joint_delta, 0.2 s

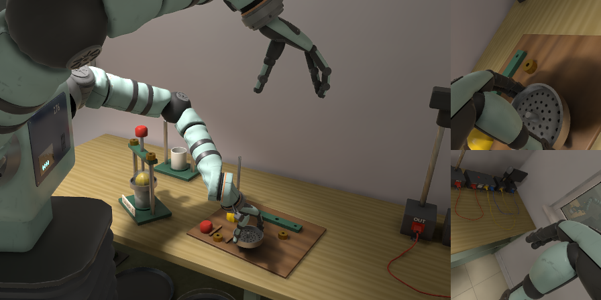R joints 128 56 -92 87 -109 92 -150, 510 -109 558, 0 0 -100, 100 0 0, 81, tips 13 -10 103, 18 89 104, 3 90 105. L joints 61 46 -89 92 59 -89 143, 496 230 46, 0 0 -100, -79 -62 0, 81, tips 13 8 104, 18 -87 105, 3 -86 105. Torso joints 391. Base. Camera 392 -763 723, 3 92 -39, 100 -1 4

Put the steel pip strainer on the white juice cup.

R501501500502500501501500 L504566510609538432556487t500479503i499513503m501510500 B500500500
